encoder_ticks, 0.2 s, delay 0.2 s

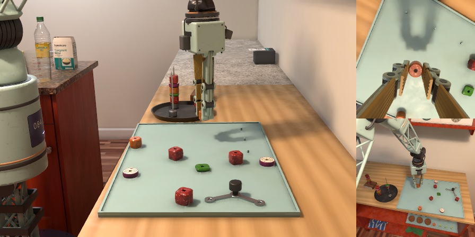R joints 22 39 104 -1 36 -41, 741 -288 981, 1 -2 -100, 35 -94 2, 31. Torso joints 159. Base. Camera 744 -1413 1308, -7 95 -30, 100 6 -3
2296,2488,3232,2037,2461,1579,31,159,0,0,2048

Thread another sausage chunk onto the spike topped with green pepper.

2227,2435,3264,2047,2492,1638,28,159,0,0,2048
